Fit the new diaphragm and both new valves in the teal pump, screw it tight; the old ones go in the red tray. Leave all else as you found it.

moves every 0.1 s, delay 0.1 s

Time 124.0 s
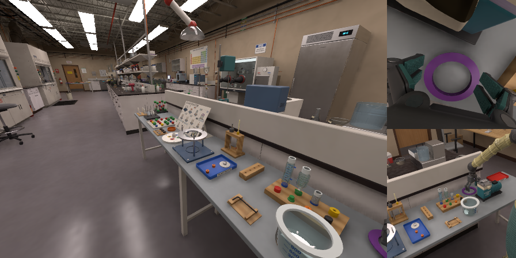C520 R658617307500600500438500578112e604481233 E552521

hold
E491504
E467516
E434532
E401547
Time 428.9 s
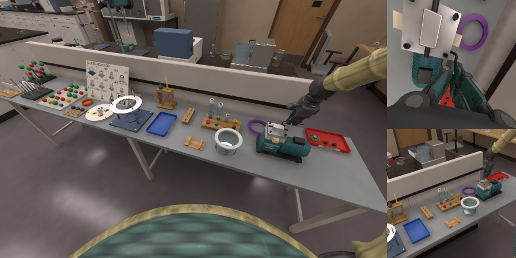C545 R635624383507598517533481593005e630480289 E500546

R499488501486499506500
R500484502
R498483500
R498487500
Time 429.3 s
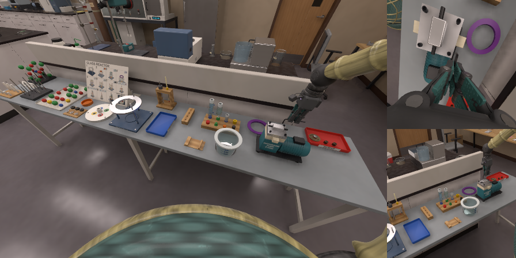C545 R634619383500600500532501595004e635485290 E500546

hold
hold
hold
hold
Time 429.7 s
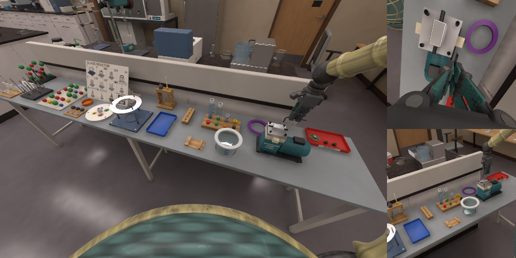C545 R634617383500600500533500595004e634484289 E500546

R500493503501489502500
R502490508501476505500e532519485
R503493512501462505500e537529490
R501499515500451502500e531531500
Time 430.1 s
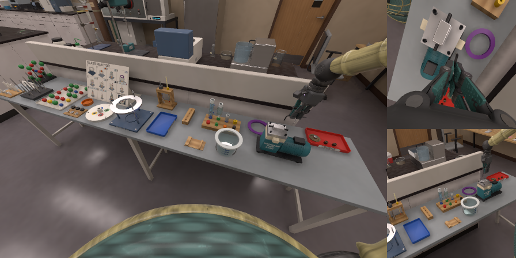C545 R635614386495600500499500600004e644491286 E500546

R494500517500446500500e523529506
R489499515500445499500e517525508
R485499510500445499500e513522508
R484499508500445500500e511519507
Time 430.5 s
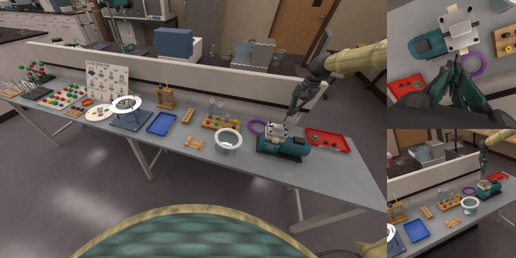C545 R632614392497600496434501575004e651500287 E500546

R483500505500446501500e510517505
R481500501500446501500e509514503
R479500496500445500500e508512500
R478499493500445500500e509511498
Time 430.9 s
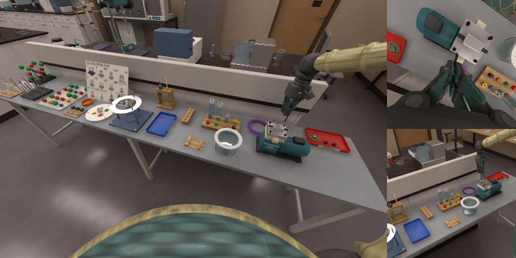C545 R625614393500600495400500503004e655507290 E500546

R480499489500446500500e511512495
R483500486500446501500e512512492
R485500483500445501500e514513488
R487499481500445500500e515514486
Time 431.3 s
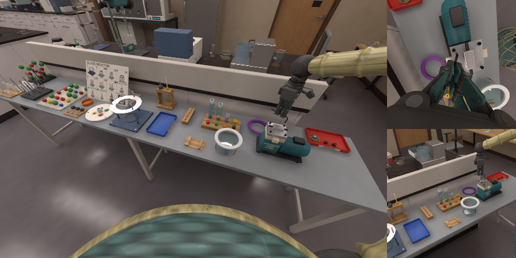C545 R617614388503600497430500428004e660512288 E500546

R490499480500446500500e517515484
R494500479499446500500e518517482
R499500480499445500500e519520480
R502501480500445500500e520523478
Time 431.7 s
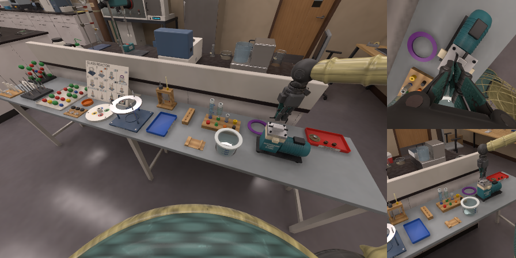C545 R614614380505600500505500400004e667518281 E500546

R506507482500447500500e520526479
R509514485499448500500e518527482
R511515488499449500500e516527483
R513511491500451500500e515525481
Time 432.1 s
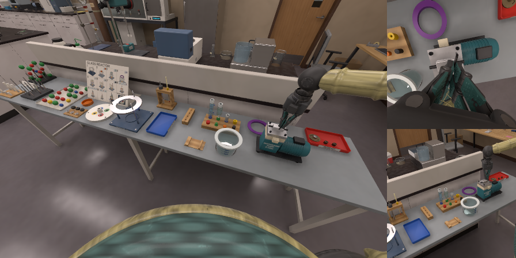C545 R617618372503600504575500434004e676529272 E500546

R512506493500456500500e512522484
R511502496500463500500
R508500498500472499500
R506500499500481499500
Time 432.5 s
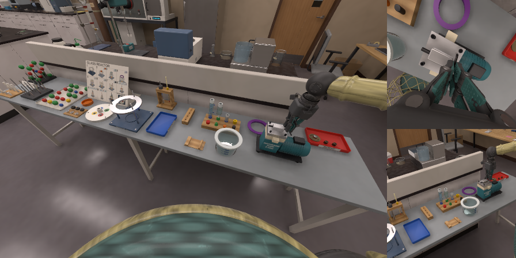C545 R622620370500600505599501489004e681539265 E500546

R503500500500490500500
hold
hold
hold
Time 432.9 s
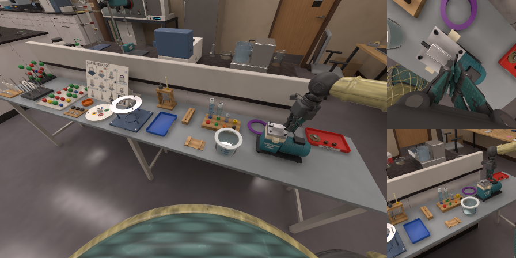C545 R624620370500600505600500502004e682541264 E500546

hold
R498502500500500499500
R498504500499499499500
R499505500497499500500
R499506500495500500500
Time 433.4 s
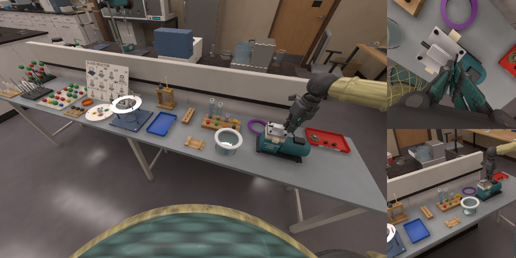C545 R624621370500600505600499503004e681540265 E500546

R499506500494500500500
R499507500492500500500
R500507500492500500500
R500507499493500500500
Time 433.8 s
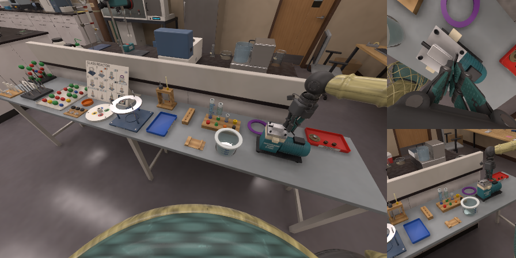C545 R623621371501600499600499503004e680537268 E500546

hold
R500508498496500500500
hold
R500507499
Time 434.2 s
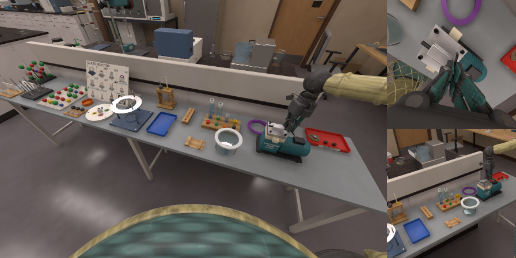C545 R623621371501600496600499503004e678535271 E500546

hold
hold
R501498499499500501500
R501491499501500501500
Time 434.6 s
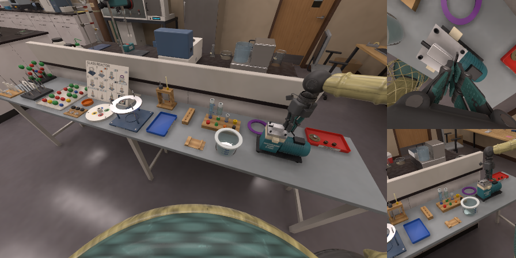C545 R623621371501600495600499503004e678535271 E500546

R500489500
R499493499e502502498
R499497500
hold
